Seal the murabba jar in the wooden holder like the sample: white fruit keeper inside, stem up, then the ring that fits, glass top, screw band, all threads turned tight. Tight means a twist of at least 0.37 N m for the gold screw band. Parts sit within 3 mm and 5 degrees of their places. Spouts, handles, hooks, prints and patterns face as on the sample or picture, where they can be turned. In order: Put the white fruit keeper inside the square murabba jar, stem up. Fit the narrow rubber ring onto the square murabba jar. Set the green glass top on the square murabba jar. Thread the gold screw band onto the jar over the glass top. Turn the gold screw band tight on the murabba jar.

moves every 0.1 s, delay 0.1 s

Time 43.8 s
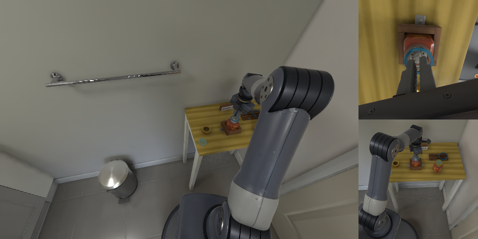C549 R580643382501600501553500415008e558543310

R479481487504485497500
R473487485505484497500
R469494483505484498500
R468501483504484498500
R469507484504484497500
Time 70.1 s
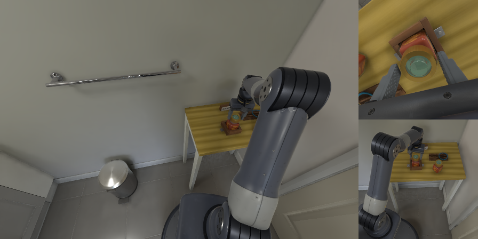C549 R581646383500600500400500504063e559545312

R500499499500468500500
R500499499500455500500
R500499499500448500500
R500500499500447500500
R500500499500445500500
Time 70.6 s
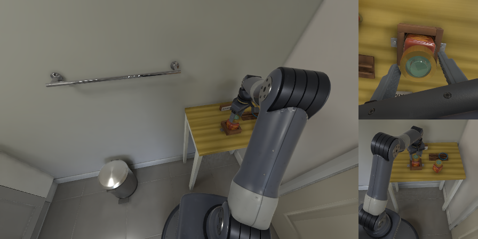C549 R580646383500600500424500435063e559545312

R500499499500445500500
R500499499500446500500
R500499499500446500500
R500499499500447500500
R500499499500446500500
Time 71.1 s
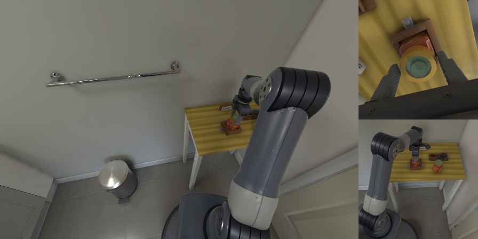C549 R580646383500600500516500401063e559545312

R500500499500445500500
R500500499500445500500
R501499499500446500500
R501499499500446500500
R500499499500445500500
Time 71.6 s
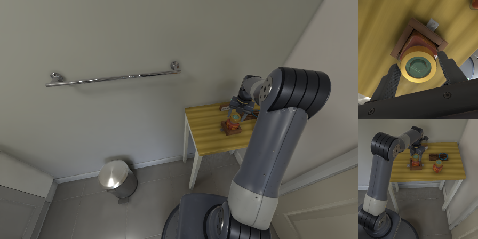C549 R580646383500600500593500463063e559545312

R500500499500446500500
R500499499500446500500
R500499499500446499500
R500499499500446499500
R500500499500445500500
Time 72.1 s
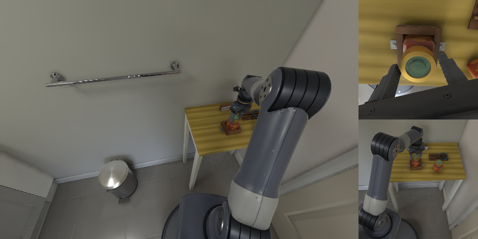C549 R580646382500600500580500559063e559545312

R500500499500451500500
R500499499500462500500
R500499499500474500500
R501499499500489500500
hold
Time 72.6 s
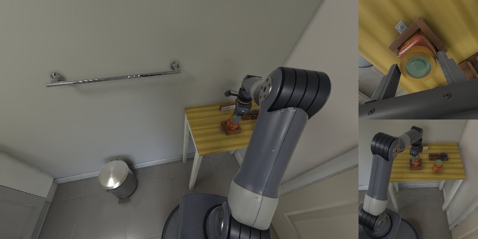C549 R580646382500600500522500598063e559545312

hold
R500500500500500500482
hold
R500499499
hold
hold
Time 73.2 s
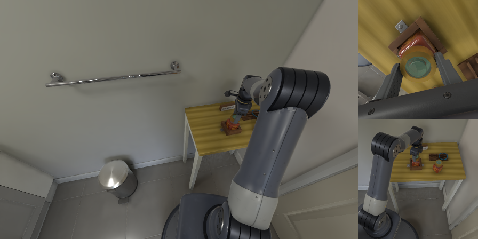C549 R581646383500600500521500598054e559545312

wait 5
R500498499
hold
hold
R500498499500513500500
R500498499500527500500
R500498499501540500500
R500498499501549500500
